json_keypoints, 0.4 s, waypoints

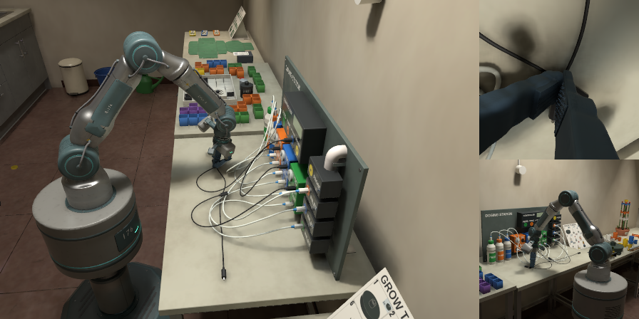R 383 350 18, -22 12 -97, -85 46 25, 0. Base. Camera 821 -759 849, -24 79 -56, 96 30 1
{"arm": {"points": [409.5, 335.3, 133.7, 392.0, 345.3, 15.0, 374.9, 354.5, 20.0]}, "base": [0.0, 0.0, 0.000]}

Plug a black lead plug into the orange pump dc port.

{"arm": {"points": [395.9, 366.8, 153.7, 384.6, 372.6, 33.1, 355.3, 388.4, 41.5]}, "base": [0.2, 0.1, 0.000]}
